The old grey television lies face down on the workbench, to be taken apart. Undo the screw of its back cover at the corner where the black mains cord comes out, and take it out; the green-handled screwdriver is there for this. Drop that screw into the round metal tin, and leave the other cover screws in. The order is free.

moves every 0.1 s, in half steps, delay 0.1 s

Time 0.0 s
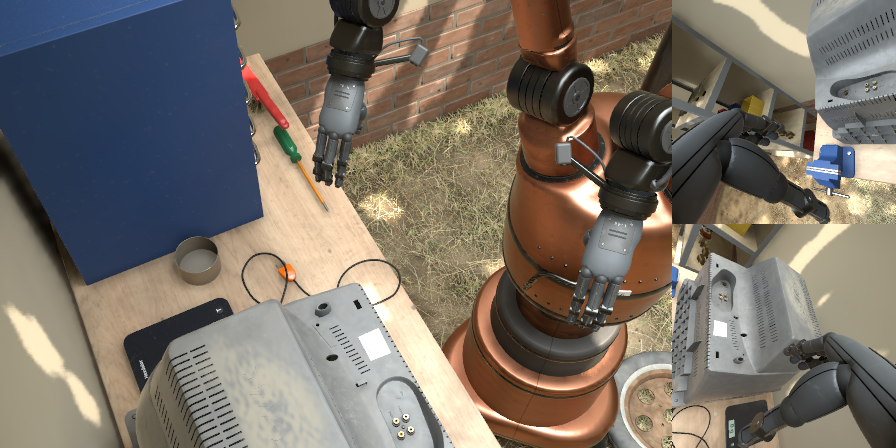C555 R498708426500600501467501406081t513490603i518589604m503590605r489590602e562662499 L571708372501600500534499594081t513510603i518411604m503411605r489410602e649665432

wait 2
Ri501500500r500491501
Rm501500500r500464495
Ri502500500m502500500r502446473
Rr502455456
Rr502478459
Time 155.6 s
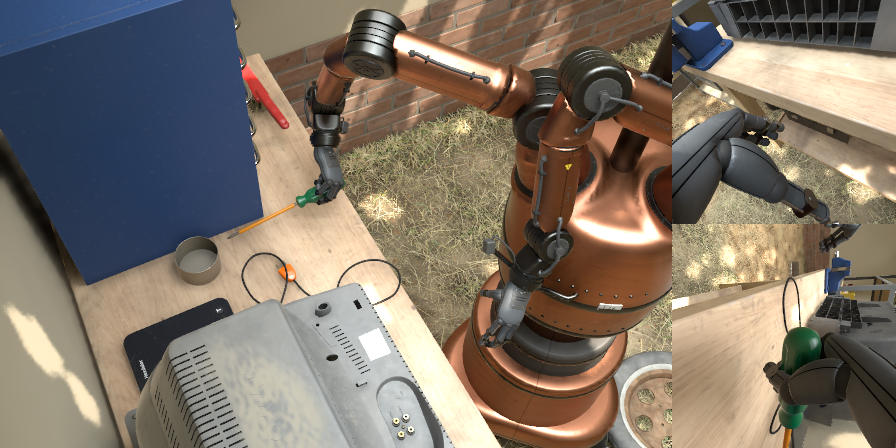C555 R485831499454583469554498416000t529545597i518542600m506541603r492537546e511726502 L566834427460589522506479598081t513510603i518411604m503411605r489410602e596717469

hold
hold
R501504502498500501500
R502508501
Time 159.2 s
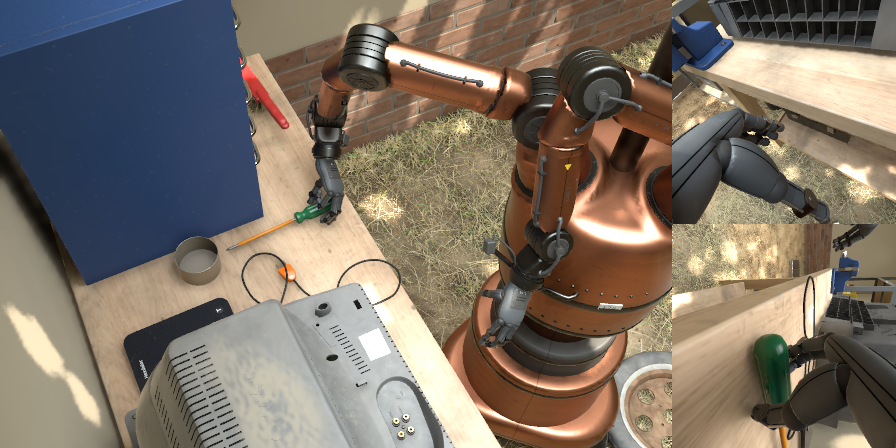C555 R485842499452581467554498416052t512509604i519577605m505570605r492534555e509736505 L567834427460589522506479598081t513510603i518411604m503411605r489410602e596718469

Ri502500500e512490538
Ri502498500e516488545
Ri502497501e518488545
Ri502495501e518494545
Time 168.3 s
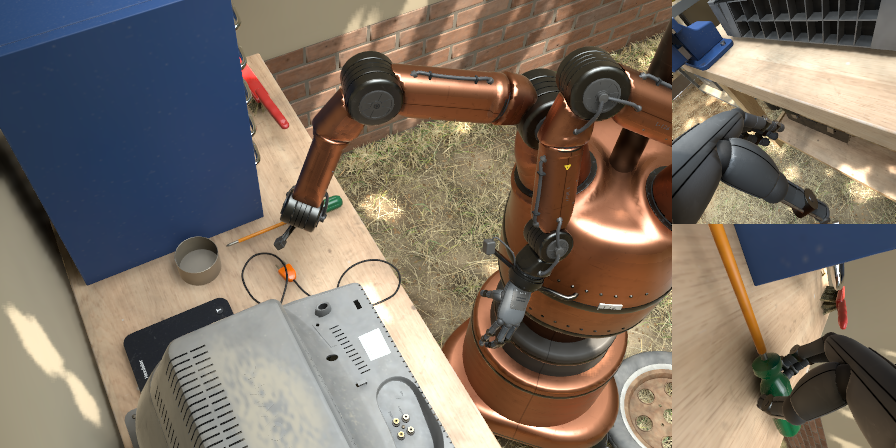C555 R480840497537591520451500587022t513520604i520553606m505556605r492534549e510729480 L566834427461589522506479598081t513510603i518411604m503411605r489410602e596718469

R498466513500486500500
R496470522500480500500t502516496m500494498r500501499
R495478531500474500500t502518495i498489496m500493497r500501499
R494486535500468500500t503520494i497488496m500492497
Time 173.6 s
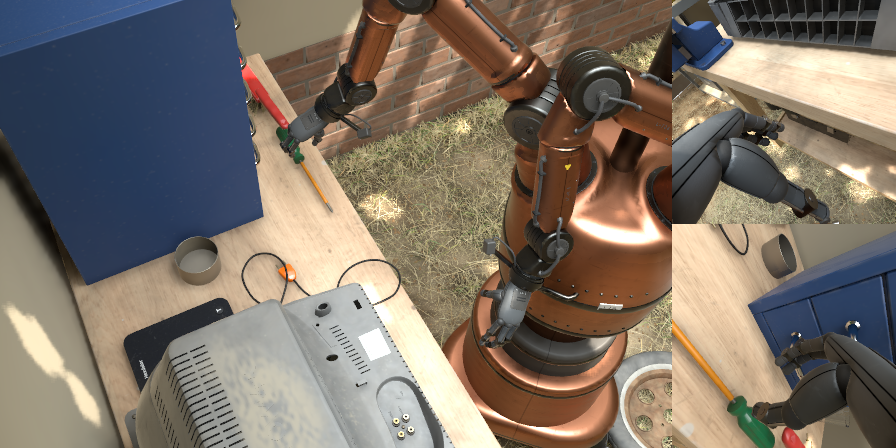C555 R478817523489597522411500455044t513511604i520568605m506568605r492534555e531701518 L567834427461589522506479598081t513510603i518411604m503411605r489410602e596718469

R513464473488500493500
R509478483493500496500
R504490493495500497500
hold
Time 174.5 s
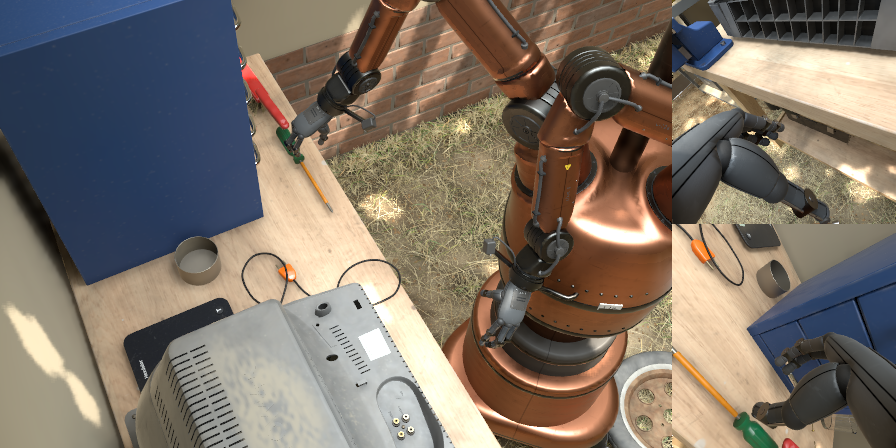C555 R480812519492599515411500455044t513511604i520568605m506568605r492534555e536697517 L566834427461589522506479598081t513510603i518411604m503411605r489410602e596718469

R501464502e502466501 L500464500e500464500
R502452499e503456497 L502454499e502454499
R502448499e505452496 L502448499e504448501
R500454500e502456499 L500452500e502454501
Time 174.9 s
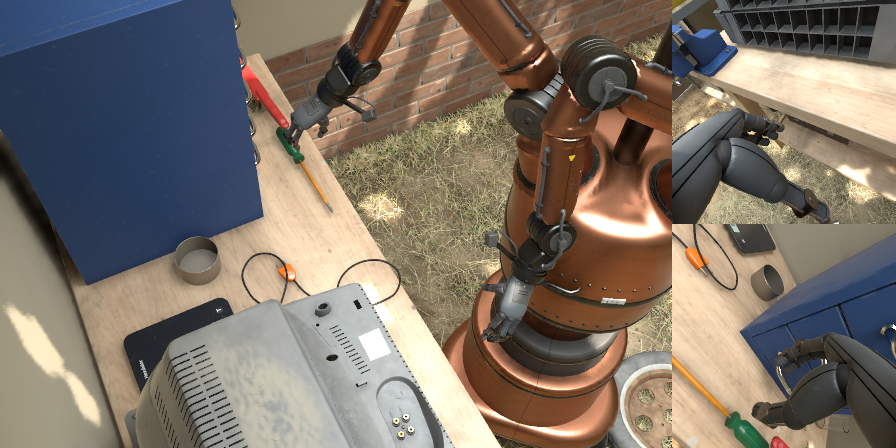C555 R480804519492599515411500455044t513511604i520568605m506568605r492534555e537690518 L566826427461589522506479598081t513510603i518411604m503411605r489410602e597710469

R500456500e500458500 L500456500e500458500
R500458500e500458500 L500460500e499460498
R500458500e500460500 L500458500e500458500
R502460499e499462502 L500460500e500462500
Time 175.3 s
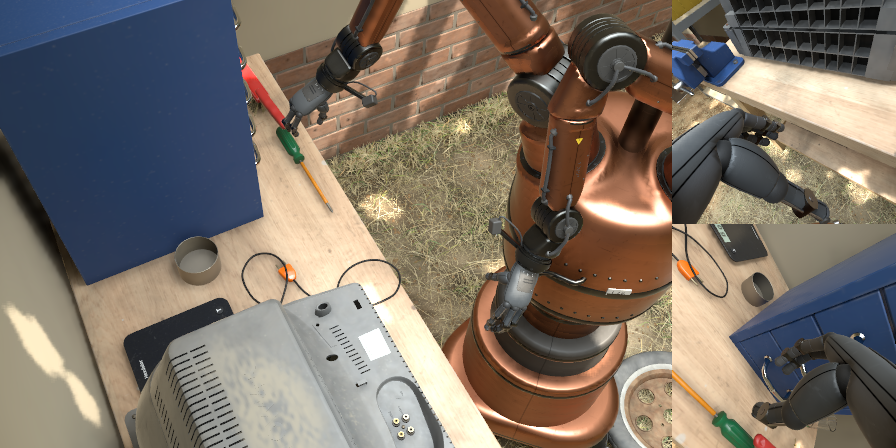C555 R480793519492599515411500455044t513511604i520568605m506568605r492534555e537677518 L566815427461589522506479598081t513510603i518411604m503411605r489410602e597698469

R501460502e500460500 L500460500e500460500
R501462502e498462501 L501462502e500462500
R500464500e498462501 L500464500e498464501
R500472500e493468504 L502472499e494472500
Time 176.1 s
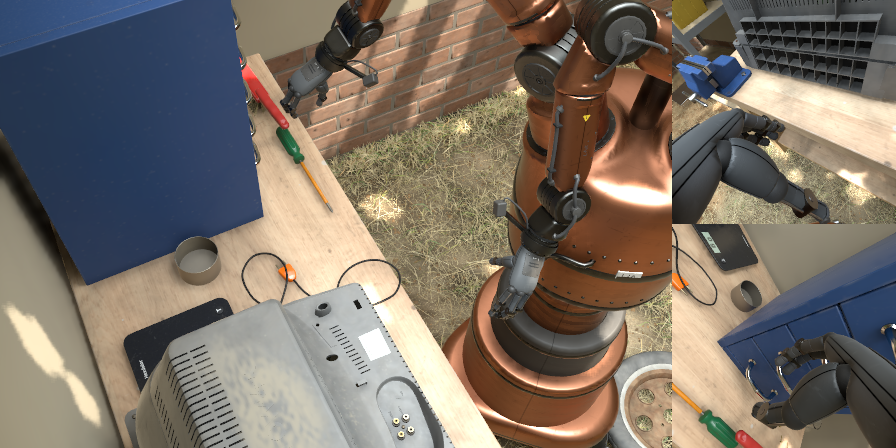C555 R480782519493599515411500455044t513511604i520568605m506568605r492534555e536667518 L566804427461589522506479598081t513510603i518411604m503411605r489410602e596688469

hold
R506500486498504501500t500502500i500498500m500498500
R510504470494510502500t500512500i500488500m500488500
R515506447490518501500
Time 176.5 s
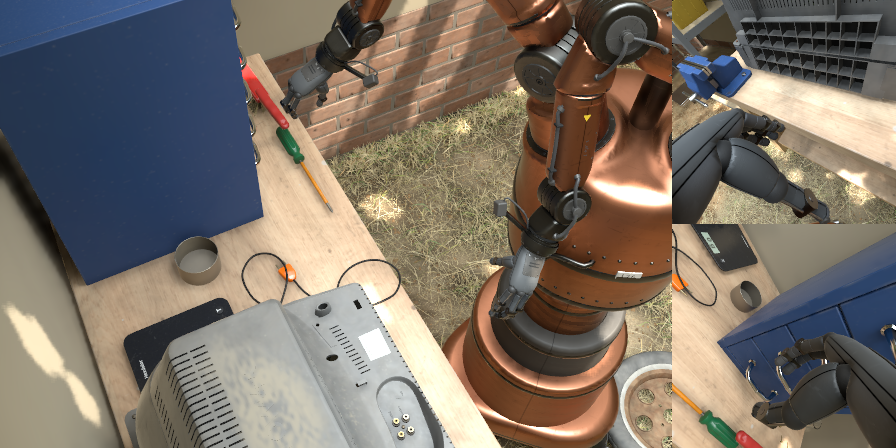C555 R481782517492599514410499457043t513512604i520567605m506567605r492534555e535666517 L566804427460589522506479598081t513510603i518411604m503411605r489410602e596687469

R522508428488524502500t500511500i500488500m500489500
R528510414486530502500t500503499i500498499m500499499
R530512407484532501500t500509498i499495499m499496499r500500498
R530512405484534501500t500501500i500498500m500499500r500499500
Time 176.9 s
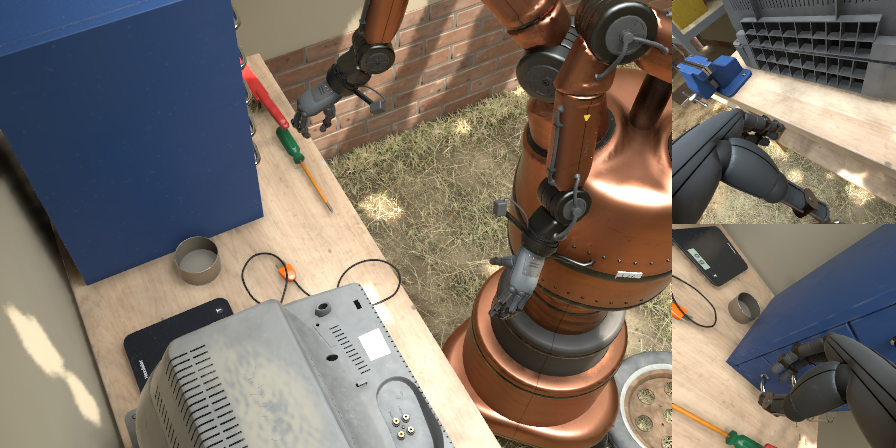C555 R486784500493600506403495476020t513523604i520555605m506556605r492534555e532666508 L566804427460589522506479598081t513510603i518411604m503411605r489410602e596687469

R530512405484534501500t500508498i499494499m500495499r500500499
R532514405484534501500t500499501i500500501m500499501r500500501
R532514405482534501500t500504499i500498499m500498499
R532514405482534501500t500496501i500502501m500502501e465532460
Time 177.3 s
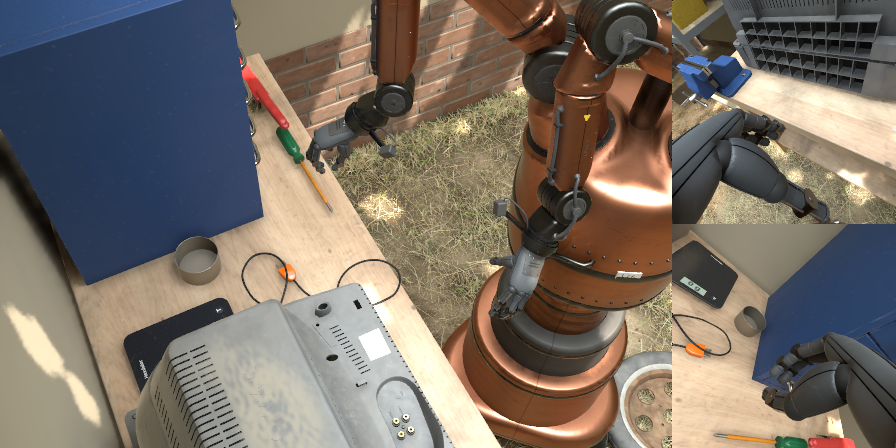C555 R493787479493600495400493502012t513528603i519552605m505553605r492534555e526670499 L566804427461589522506479598081t513510603i518411604m503411605r489410602e596687469

R532512407484534501500t500498501m500501501e466536456
R532512407484534501500t500497501m500501501
R532514405484532501500
R533514402484532501500
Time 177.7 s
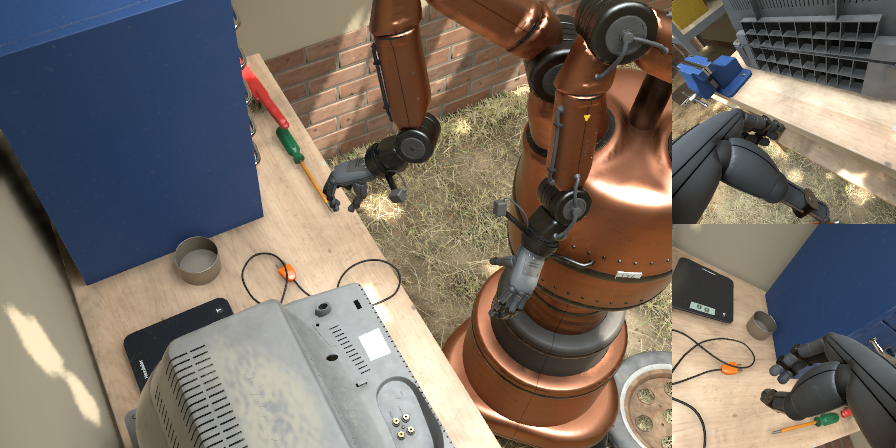C555 R499790461490598486403494525015t513526604i519553606m505554605r492534555e520676491 L566804427461589522506479598081t513510603i518411604m503411605r489410602e596687469

R532512405484534501500
R528514414485530500500e480550439
R523518424487524500500
R513524440490516501500
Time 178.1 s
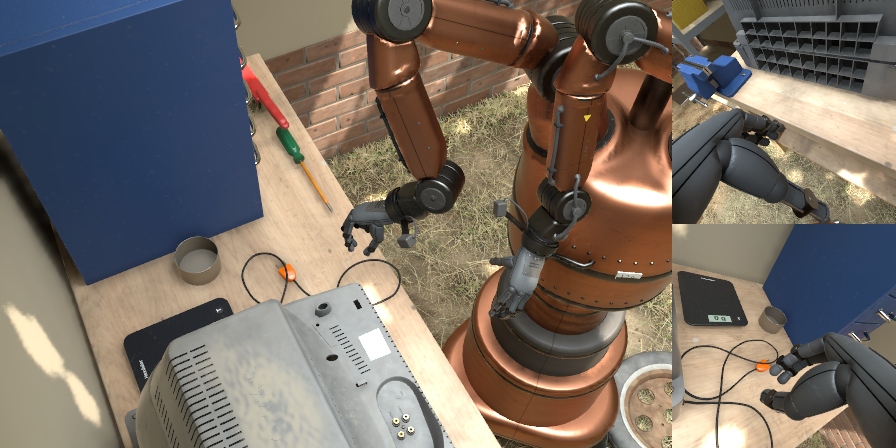C555 R506793440485596477412498548016t513525604i519553606m505554605r492534555e515687476 L566804427461589522506479598081t513510603i518411604m503411605r489410602e596687469

R503526453494510502500
R495528464
R493532469
R491532471
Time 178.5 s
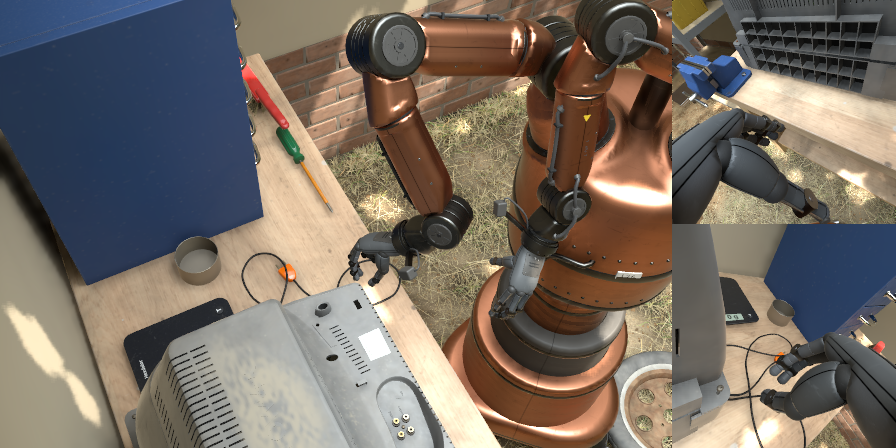C555 R507799429482595475417499556016t513525604i519553606m505554605r492534555e513696467 L566804427461589522506479598081t513510603i518411604m503411605r489410602e596687469

R492530473
R492528475
R494526479e497532489
R495520485
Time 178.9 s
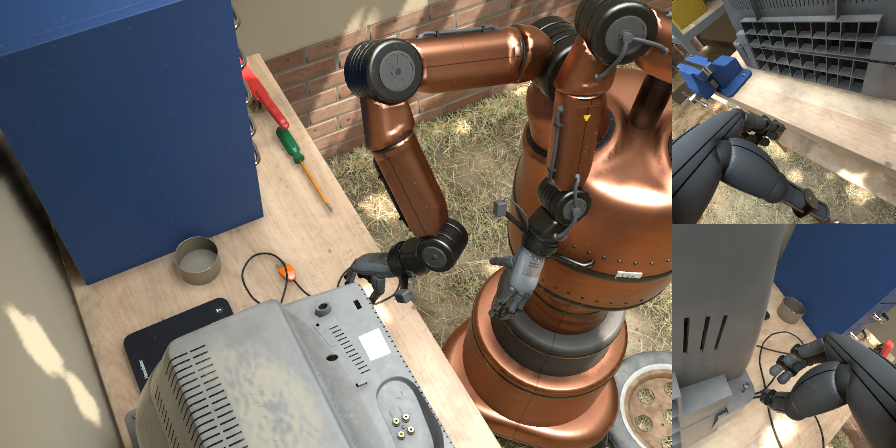C555 R505806422482595475417499555016t513525604i519553606m505554605r492534555e512705462 L566804427460589522506479598081t513510603i518411604m503411605r489410602e596687469

R497512490
R498504494
hold
hold
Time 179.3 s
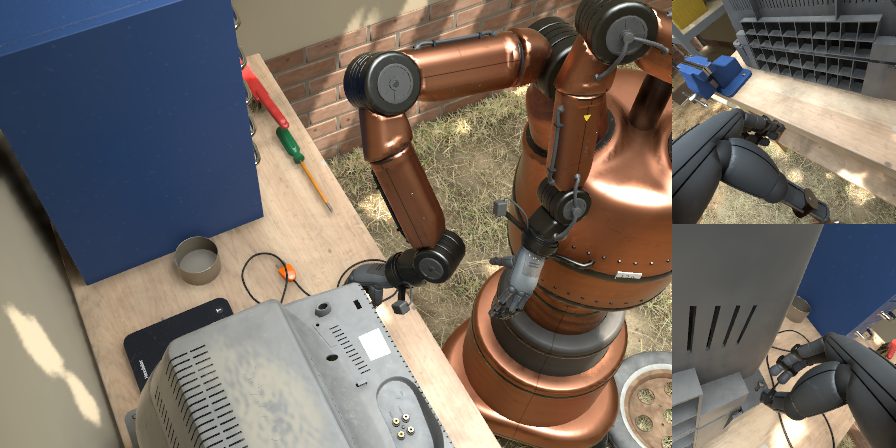C555 R505809420482595474417499555016t513525604i519553606m505554605r492534555e512707461 L566804427461589522506479598081t513510603i518411604m503411605r489410602e596687469

hold
R500500500
R498502501
R496506499
R495510497
R497514497
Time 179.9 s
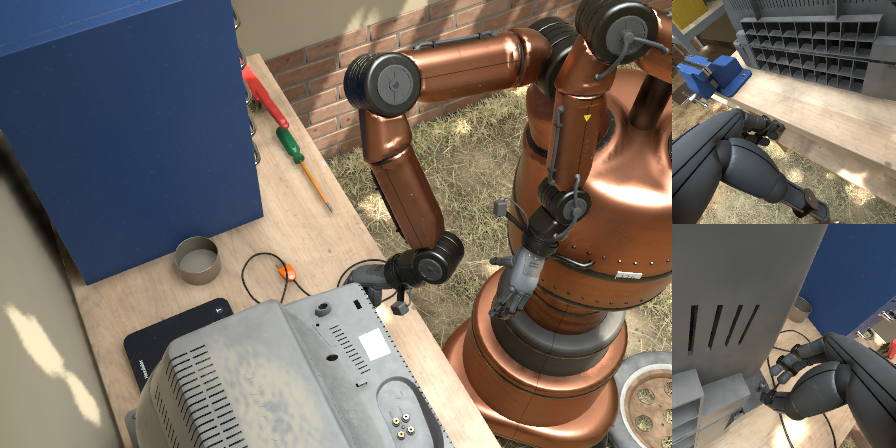C555 R504810420482595474417499555016t513525604i519553606m505554605r492534555e512709460 L566804427461589522506479598081t513510603i518411604m503411605r489410602e596687469

R497514497
R497514497
R498512499
R498508499
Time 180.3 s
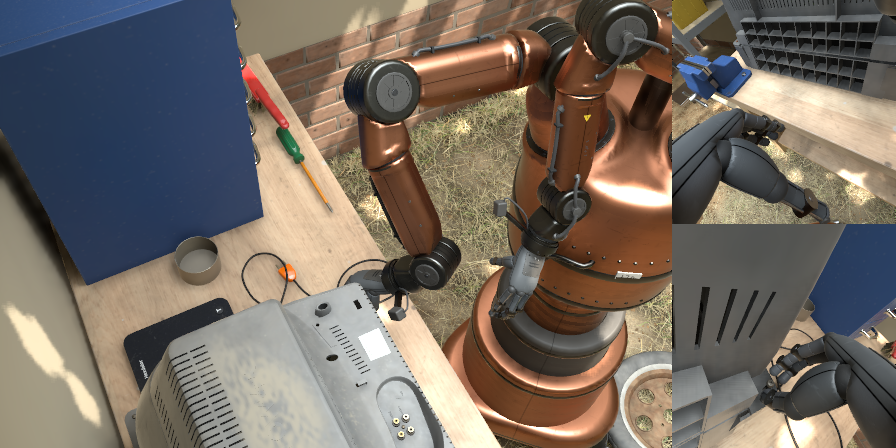C555 R503813419482595474417500555016t513525604i519553606m505554605r492534555e512711460 L566804427461589522506479598081t513510603i518411604m503411605r489410602e596687469

R498504499
hold
hold
hold
R502502499
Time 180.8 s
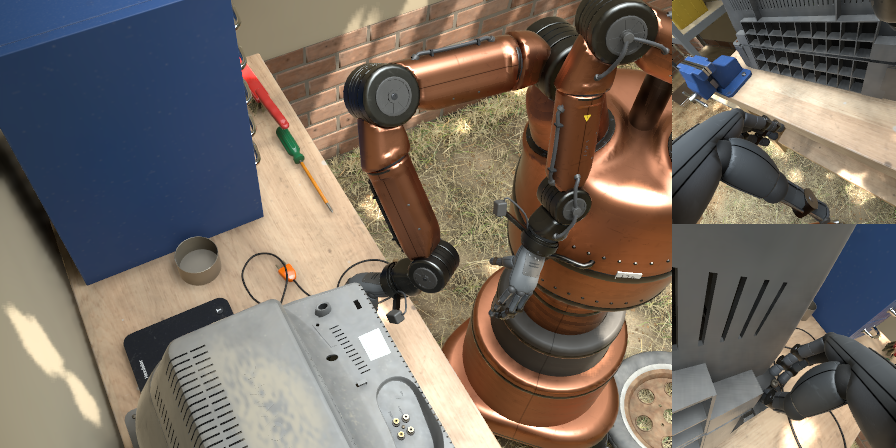C555 R503814419482595474417499555016t513525604i519553606m505554605r492534555e512712459 L566804427461589522506479598081t513510603i518411604m503411605r489410602e596687469

R502506499t500505500i500494500m500495500
hold
Ri500494500m500495500
Rt500504500i500493500m500494500
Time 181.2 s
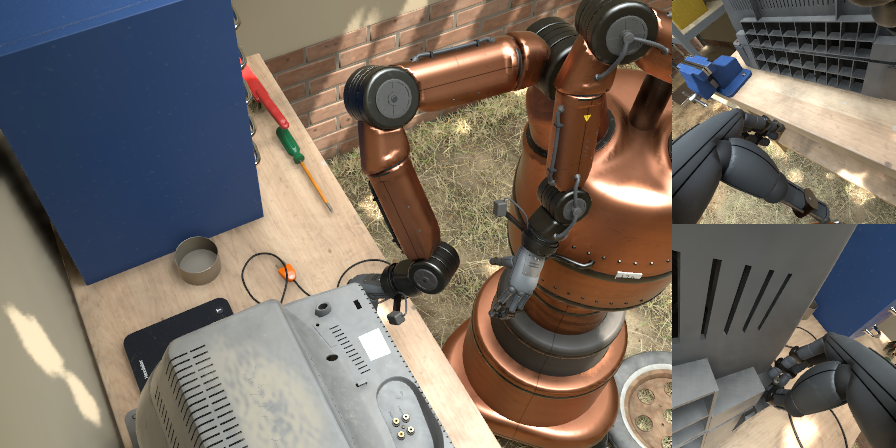C555 R503815419482595474417499555006t513530604i520548606m505549605r492534555e512713459 L566804427461589522506479598081t513510603i518411604m503411605r489410602e596687469

Rt500504500i500494500m500495500
Rt500504500m500494500
Rt500504500i500497499
Rt500502499i499495498m500499499
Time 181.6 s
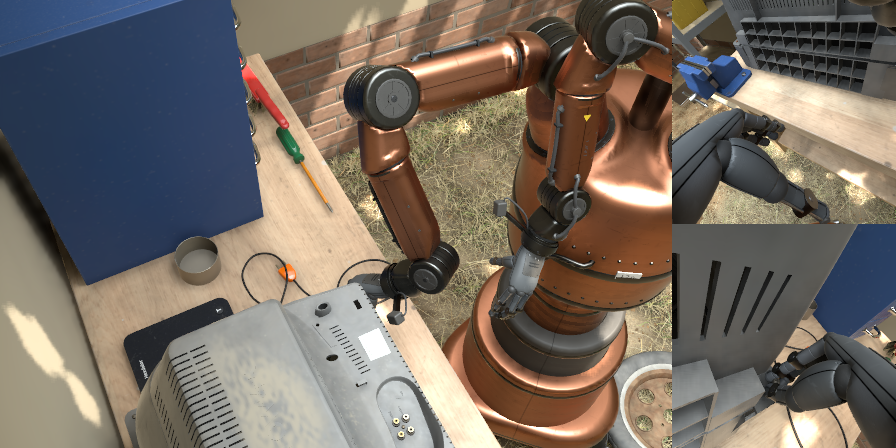C555 R503815419482595474417499555000t513532605i520544606m505543606r492534555e512713459 L566804427461589522506479598081t513510603i518411604m503411605r489410602e596687469

Rt500504498i499495498m500499498r500500498
hold
Rm500499500r500500497
Rt501503499i499497499
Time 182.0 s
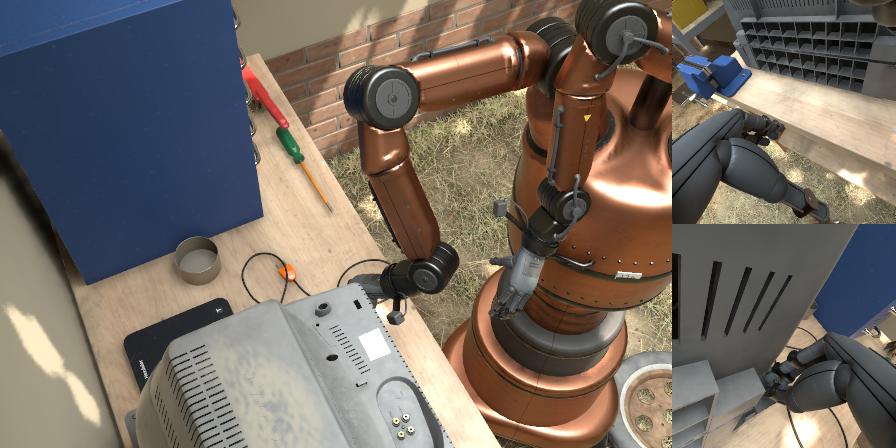C555 R503815419482595474417499555000t512533604i520543605m506543604r492534554e512713459 L566804427461589522506479598081t513510603i518411604m503411605r489410602e596687469

Rr500501498
hold
hold
hold
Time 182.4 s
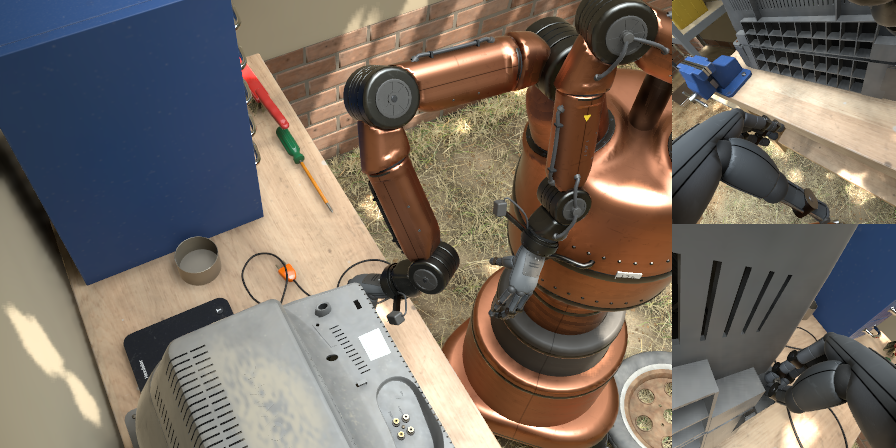C555 R503815419482595474417499555000t513533604i520543606m506543605r492535551e512713459 L566804427461589522506479598081t513510603i518411604m503411605r489410602e596687469

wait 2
R502496501
R502494501
R502492501
R500490500i499497499
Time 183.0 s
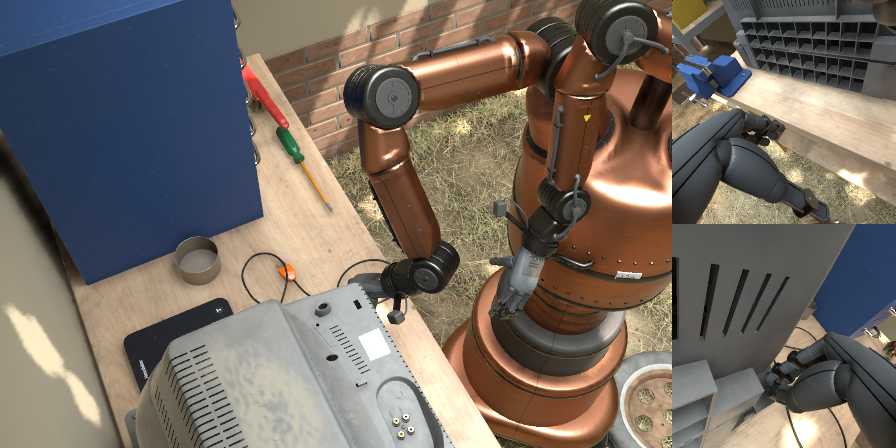C555 R503814419482595474417499555000t513534604i520541605m505543605r492535551e512712459 L566804427461589522506479598081t513510603i518411604m503411605r489410602e596687469

R500490500
R500490500
R500490500
R500490500
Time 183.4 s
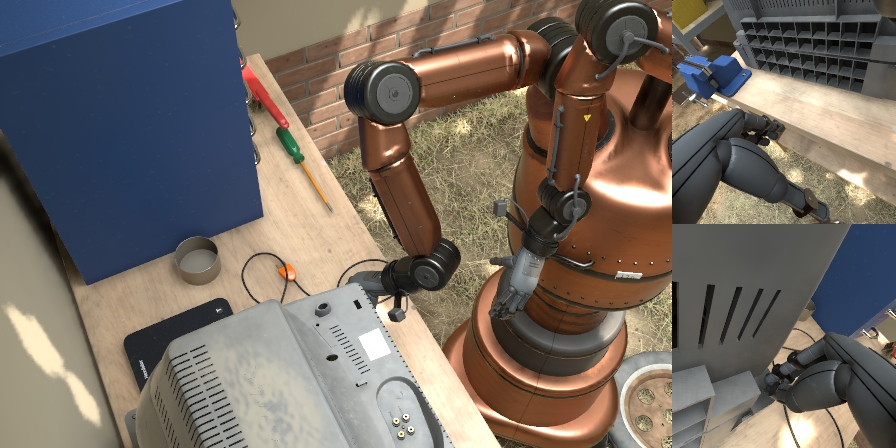C555 R503813419482595474417499555000t513534604i520541605m505543605r492535551e512710459 L566804427461589522506479598081t513510603i518411604m503411605r489410602e596687469

R500488500
R500488500
R501488502
R501490502
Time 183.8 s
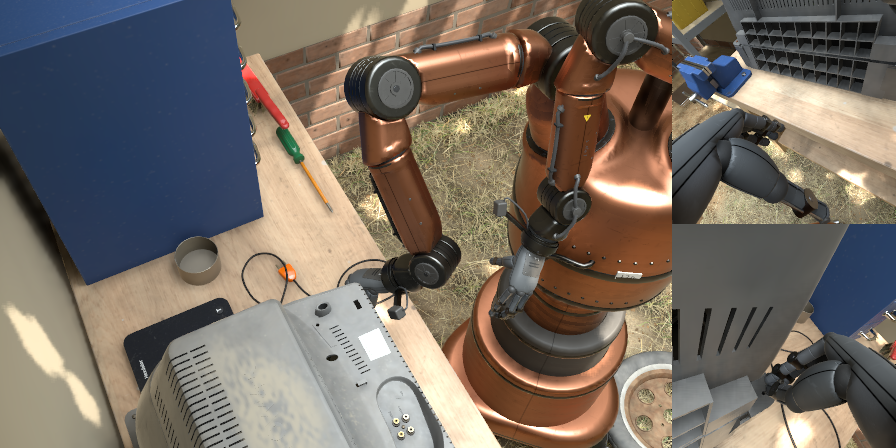C555 R503810419482595474417499555000t513534604i520541605m505543605r492535551e512708460 L566804427461589522506479598081t513510603i518411604m503411605r489410602e596687469

R500494500
hold
hold
R502498508
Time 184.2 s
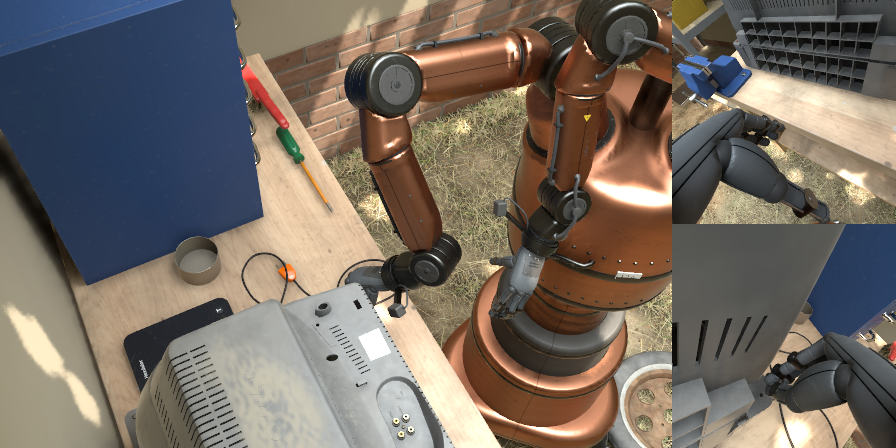C555 R503809419482595474417499555000t513534604i520541605m505543605r492535551e513707460 L566804427461589522506479598081t513510603i518411604m503411605r489410602e596687469

R503496516e494498516
R503494530
R500494542
R493494554500502500500
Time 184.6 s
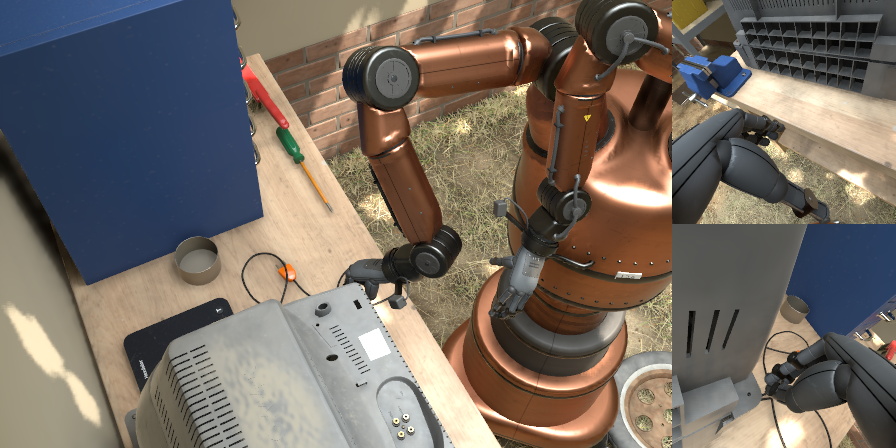C555 R503808424482595474417499555000t513534604i520541605m505543605r492535551e512706463 L566804427461589522506479598081t513510603i518411604m503411605r489410602e596687469

R488494562
R475494570500504500500
R464496574500506500500
R455498572500508500500e495482558
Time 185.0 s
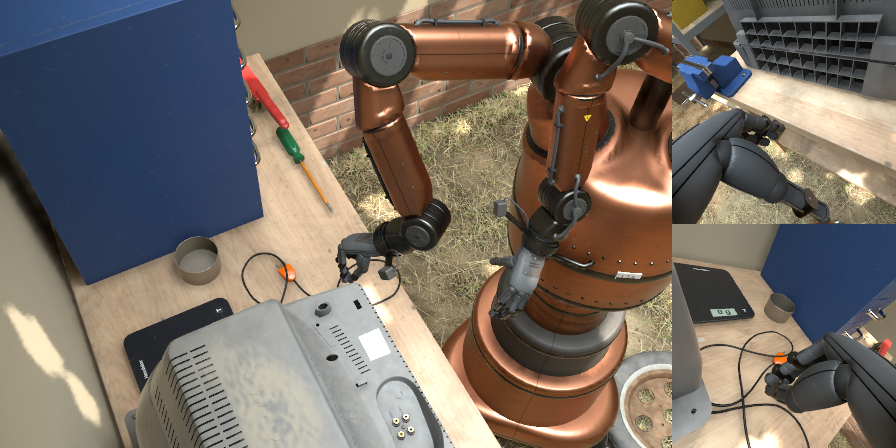C555 R498807440482595475418500558000t513534604i520541605m505543605r492535551e510700474 L566804427460589522506479598081t513510603i518411604m503411605r489410602e596687469

R448500568500510500500
R438502557500510500500
R429506547500510500500
R423510534500512500500
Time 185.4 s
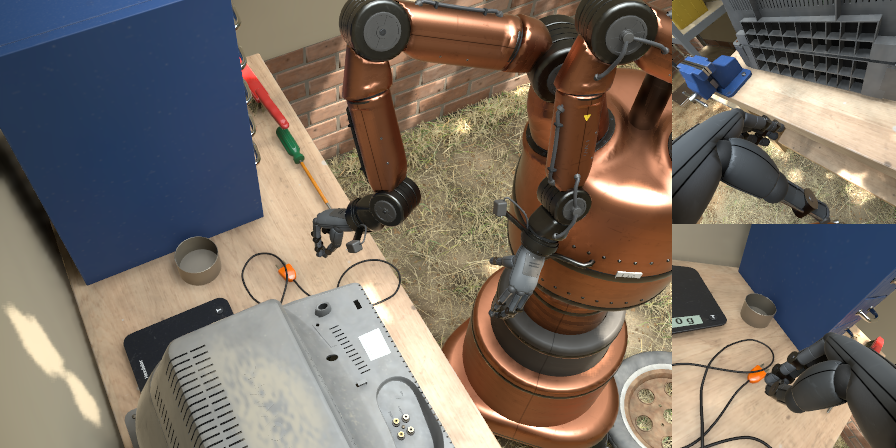C555 R486808451480595476422500563000t513534604i520541605m505543605r492535551e510698482 L566804427460589522506479598081t513510603i518411604m503411605r489410602e596687469

R415512524500514500500e494516516
R412514518500514500500
R413514518500514500500
R413512518501514502500
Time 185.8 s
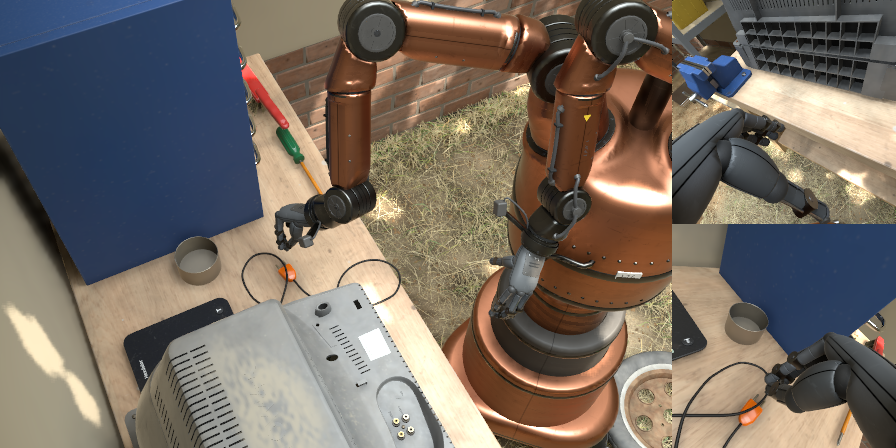C555 R467811456478595478429500571000t513534604i520541605m505543605r492535551e509701485 L566804427461589522506479598081t513510603i518411604m503411605r489410602e596687469

R413512516501514502500
R413514516500514500500
R415514517498514501500e491550498
R419516516498512501500
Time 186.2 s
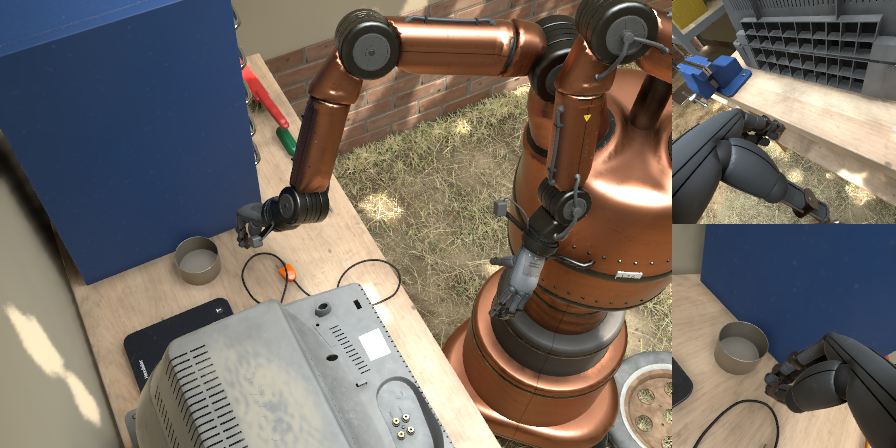C555 R448814460476595481437500578000t513534604i520541605m505543605r492535551e507709484 L566804427460589522506479598081t513510603i518411604m503411605r489410602e596687469

R426518516500510500500
R435520512501508502500
R444524509
R456524507
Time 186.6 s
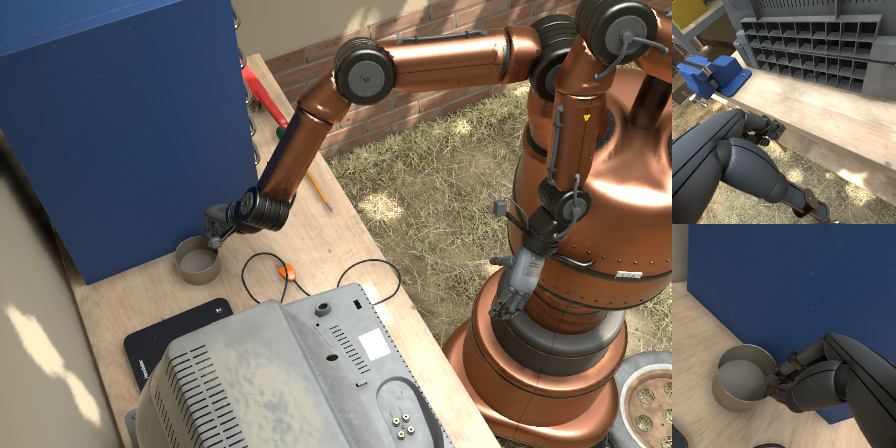C555 R432819463475595482443500582000t513534604i520541605m505543605r492535551e506722482 L566804427460589522506479598081t513510603i518411604m503411605r489410602e596687469

R468522505
R480516502
R488510502
R494504502
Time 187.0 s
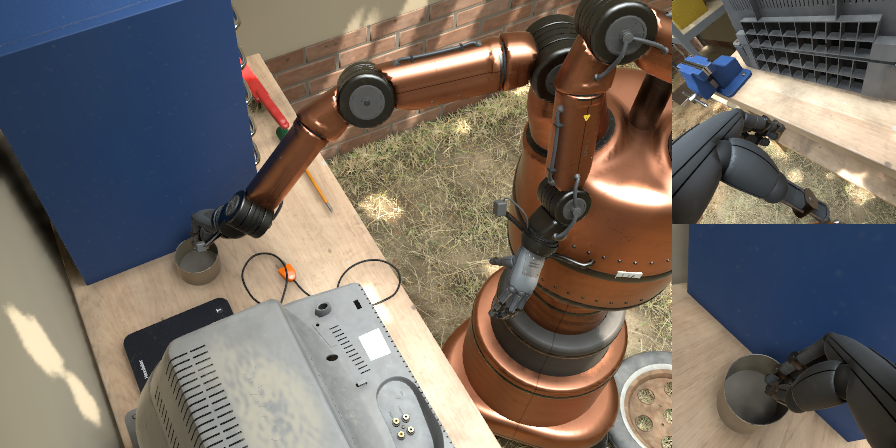C555 R425824464474595482443500582000t513534604i520541605m505543605r492535551e507734479 L566804427461589522506479598081t513510603i518411604m503411605r489410602e596687469

hold
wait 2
R500502500
R498506501
R498514501
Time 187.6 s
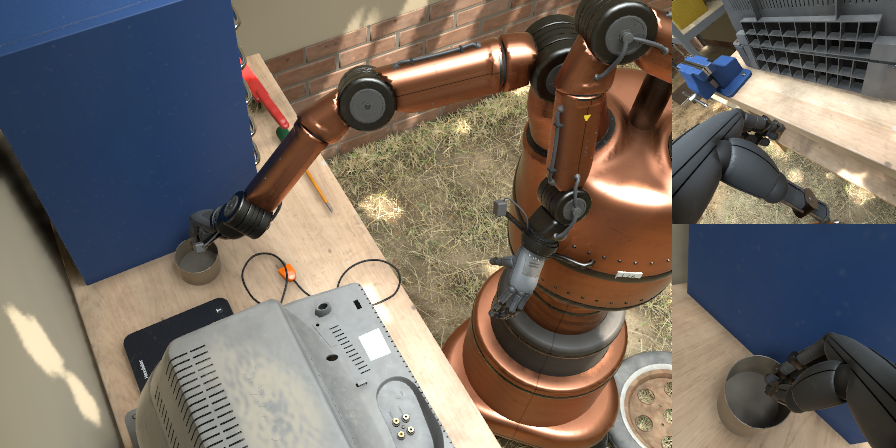C555 R425824464474595482443500582000t513534604i520541605m505543605r492535551e507735479 L566804427461589522506479598081t513510603i518411604m503411605r489410602e596687469

R496518501
R496522501
R496526501
R496524499
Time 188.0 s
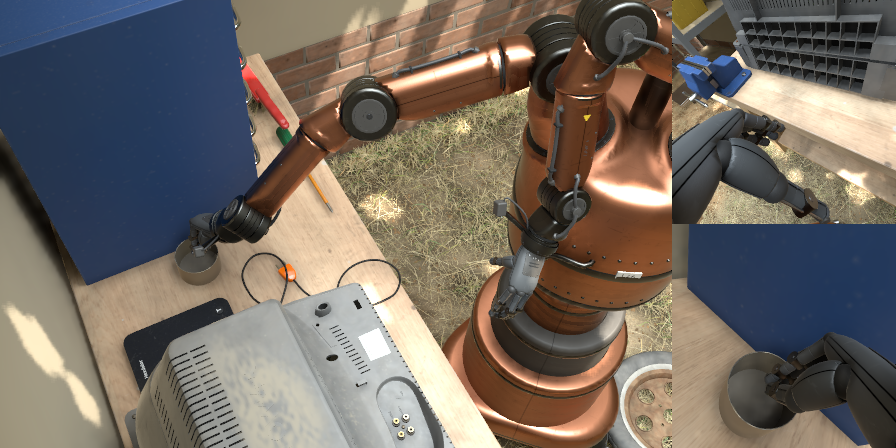C555 R424828464474595482443500582000t513534604i520541605m505543605r492535551e509740478 L566804427461589522506479598081t513510603i518411604m503411605r489410602e596687469

R496520499
R498514501
R500510500
Rt500498500i500502500m500503500
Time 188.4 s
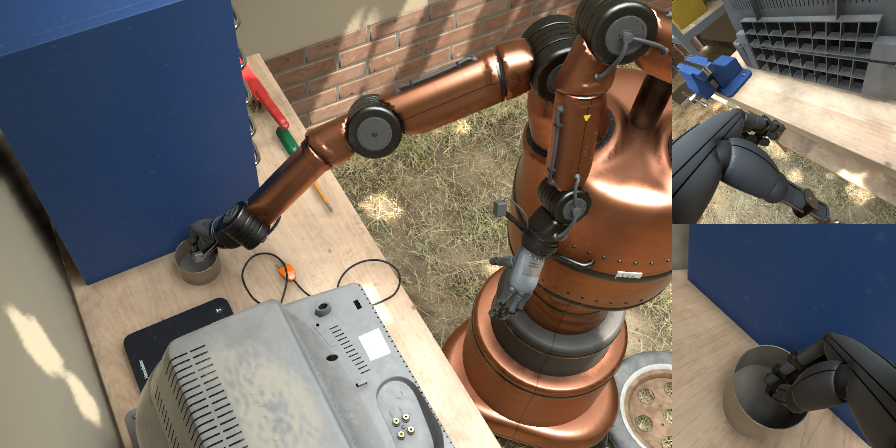C555 R423833464474595482443500582000t513534604i520541605m505543605r492535551e511749475 L566804427461589522506479598081t513510603i518411604m503411605r489410602e596687469

Rt500492501i502512502m500510501r500499503
Rt500488501i501514500m500514500r500499504
Ri500515500
Ri499508499
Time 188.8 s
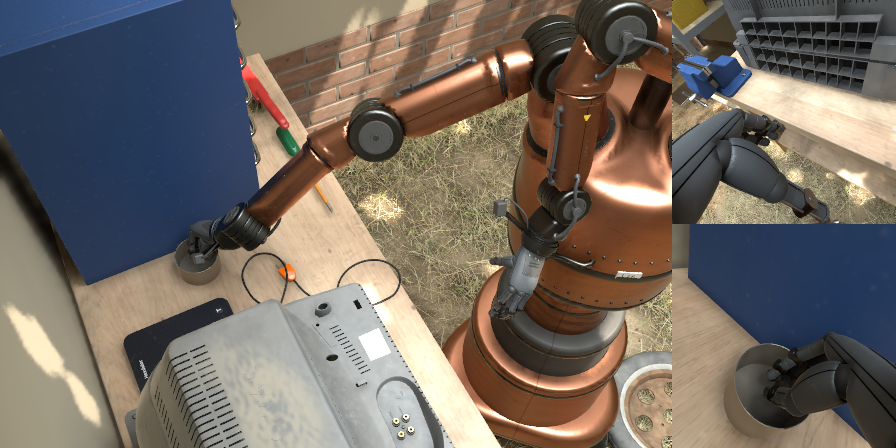C555 R423833464474595482443500582009t513528604i521550606m506550605r492534554e512749475 L566804427461589522506479598081t513510603i518411604m503411605r489410602e596687469

hold
hold
hold
hold
